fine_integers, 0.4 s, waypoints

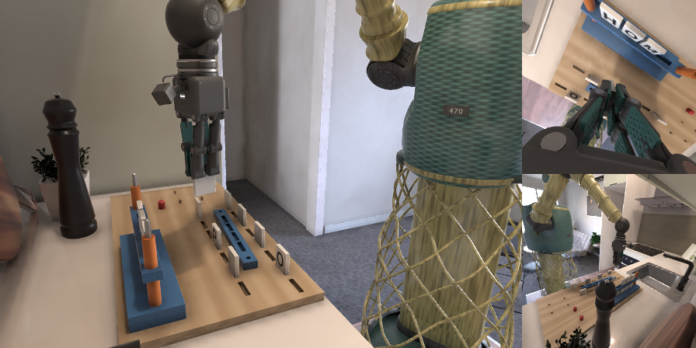R 835 -258 213, 0 0 -100, -23 -97 0, 7. Base. Camera 1230 186 381, -74 -60 -30, -63 78 0
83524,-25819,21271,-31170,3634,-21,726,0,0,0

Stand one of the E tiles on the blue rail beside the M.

84869,-31817,21586,-27133,15730,11,0,8,1,-1
